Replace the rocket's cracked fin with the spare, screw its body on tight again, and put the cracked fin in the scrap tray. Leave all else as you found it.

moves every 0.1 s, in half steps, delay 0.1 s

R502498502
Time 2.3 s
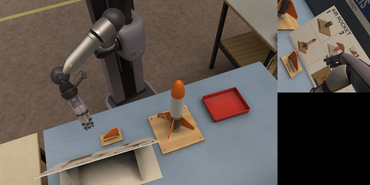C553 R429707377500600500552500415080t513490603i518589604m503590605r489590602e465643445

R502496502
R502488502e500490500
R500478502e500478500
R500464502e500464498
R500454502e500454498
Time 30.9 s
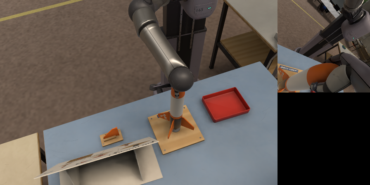C553 R522677382500600500517500599041t513511604i517566606m502565605r490558602e494621426

hold
hold
Rt502528493i500481496m501489497r500499500
Rt501512499i500492499m501495499
Rt500499500i500501500m500501500r500501500
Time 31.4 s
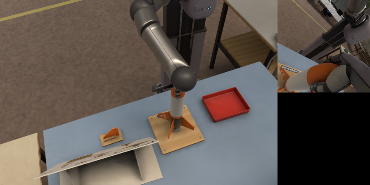C553 R522677382500600500513500599041t512511605i517566606m502565605r490558602e495621425

Rt500498500i500502500m500502500r500502500
Rt500498500i500503500m500503500r500504500
Rt501497500i500504500m500504500r500505500
R500498502t501491500i500510500m500510500r501514500
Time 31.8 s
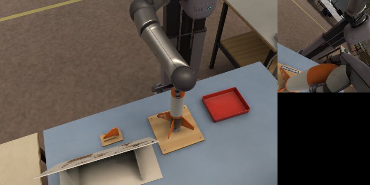C553 R521677382500600500513500599047t512508605i517568606m502568605r489559602e495621425

Ri500508500m501509500r501515500
Rt500495500m501506500r500513500
Rt500499500
Rt500501500i501500500
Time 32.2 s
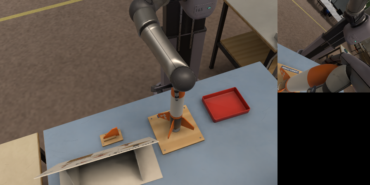C553 R521677382500600500513500599063t513500605i517576606m503577605r490574602e494621425

R502498502500512500500
R503498504500530500500t500501500
R501498504498568500500e456504516
R501498506498604500500
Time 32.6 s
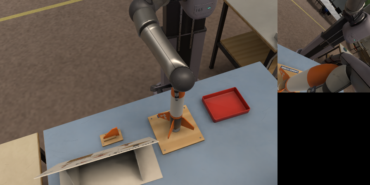C553 R521677382500600500519500598063t513501605i518576606m503577605r490577602e494621426

R501498506500632500500
R503498506500644500500
R505496505500648498500
R507496503500650498500e399496591
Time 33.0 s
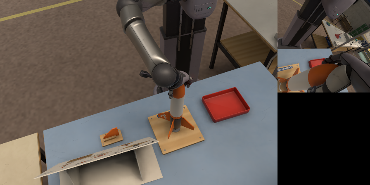C553 R521677383499600500574501568062t513501605i518576606m503577605r490577602e481621432

R507496503500650498500
R507498503499650496500
R507498503499644496500e444486583
R509496503497638496500
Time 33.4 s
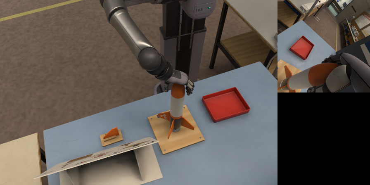C553 R521677383498600500600502490062t513501605i518576606m503577605r490577602e467619447

R510496500497626496500
R510496498498614498500
R506496499500604498500e602350516
R502496500500596498500
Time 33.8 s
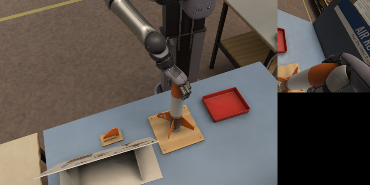C553 R522677383499600500568501426062t513501605i518576606m503577605r490577602e466608456

R502496500499590496500
R502498502500584498500e728380500
R504498501500582498500e697426499
R504498499500594500500
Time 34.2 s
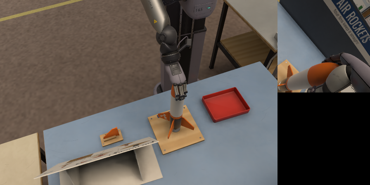C553 R522677382500600500522500403062t513501605i518576606m503577605r490577602e495584456

R501498496498614500500
R499498496498634500500
R502498498498644500500
R502500500500648500500e578530458
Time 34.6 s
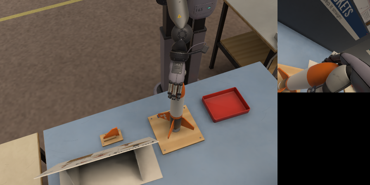C553 R522677382500600500464500407062t513501605i518576606m503577605r490577602e518579455

R502500502500648500500
R502502502500648500500e550550438
R501502504500648500500
R501500504502648500500
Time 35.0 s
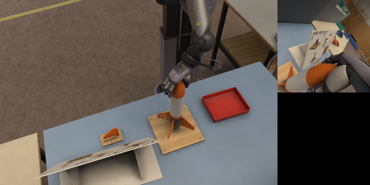C553 R522677381500600499407500464062t513501605i518576606m503577605r490577602e530585448

R501500504502648500500e512570429
R501498504502636500500
R501500504502618500500
R499498504500584500500
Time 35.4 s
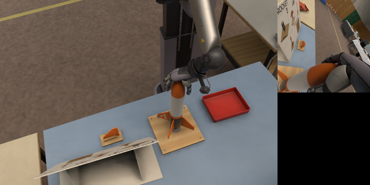C553 R522677381500600500410500544062t513501605i518576606m503577605r490577602e533596436

R501498504500548500500
hold
hold
hold
